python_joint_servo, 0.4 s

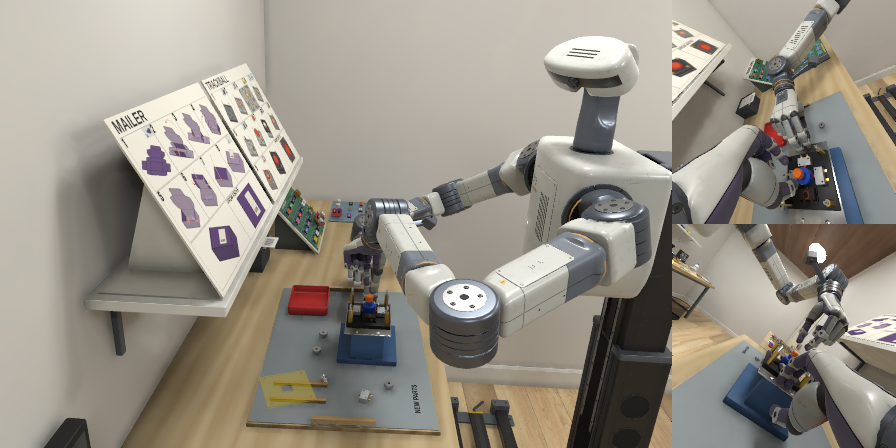R joints 43 47 -61 96 132 -50 -84, 468 -66 935, -1 59 -81, -4 81 59, 28, tips 15 25 124, 24 68 125, 6 69 125, -10 40 66, -22 39 59. L joints 75 39 -76 115 77 -62 7, 470 22 1022, 0 0 -100, -38 92 0, 11, tips 15 -28 124, 15 -65 126, 6 -44 74, -10 -40 66, -21 -39 59. Torso joints 740. Base. Camera 471 1118 1579, 6 -93 -36, -100 -8 2
right.servo_j([0.752, 0.828, -1.068, 1.670, 2.304, -0.880, -1.458])
right.gripper.move(0.028)
right.move_thumb(0.015, 0.025, 0.124)
right.move_index(0.024, 0.068, 0.125)
right.move_middle(0.006, 0.069, 0.125)
right.move_ring(-0.010, 0.040, 0.066)
right.move_little(-0.022, 0.039, 0.059)
left.servo_j([1.305, 0.677, -1.334, 2.000, 1.338, -1.075, 0.123])
left.gripper.move(0.011)
left.move_thumb(0.015, -0.028, 0.124)
left.move_index(0.015, -0.065, 0.126)
left.move_middle(0.006, -0.044, 0.074)
left.move_ring(-0.010, -0.040, 0.066)
left.move_little(-0.021, -0.039, 0.059)
torso.move(0.740)
base.move(0.000, 0.000, 0.000)

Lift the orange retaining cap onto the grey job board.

right.servo_j([0.752, 0.820, -1.085, 1.650, 2.286, -0.881, -1.454])
right.gripper.move(0.013)
right.move_middle(0.006, 0.056, 0.122)
left.servo_j([1.299, 0.674, -1.356, 1.993, 1.323, -1.053, 0.125])
left.move_index(0.014, -0.065, 0.125)
left.move_middle(0.006, -0.043, 0.074)
